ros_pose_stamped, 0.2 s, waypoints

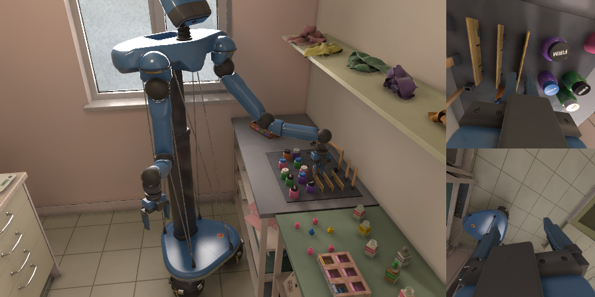R 336 -471 982, 5 -5 -100, 0 -100 5, 94. L 624 383 943, -1 0 -100, -63 -77 0, 20. Base. Camera 1295 -1013 1947, -61 61 -50, 71 70 -2
right_pose: {position: {x: 0.3362, y: -0.4708, z: 0.9816}, orientation: {x: 0.999, y: 0.000, z: 0.025, w: 0.024}}
right_gripper: {position: 0.0940}
left_pose: {position: {x: 0.6240, y: 0.3831, z: 0.9432}, orientation: {x: -0.942, y: 0.336, z: 0.003, w: 0.000}}
left_gripper: {position: 0.0199}
base: {forward: 0.0000, left: 0.0000, turn_left: 0.000}

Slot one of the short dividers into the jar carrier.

right_pose: {position: {x: 0.3359, y: -0.4706, z: 0.9818}, orientation: {x: 0.999, y: 0.000, z: 0.025, w: 0.024}}
left_pose: {position: {x: 0.6260, y: 0.3819, z: 0.9379}, orientation: {x: -0.942, y: 0.336, z: 0.001, w: 0.001}}
base: {forward: 0.0001, left: 0.0001, turn_left: 0.000}
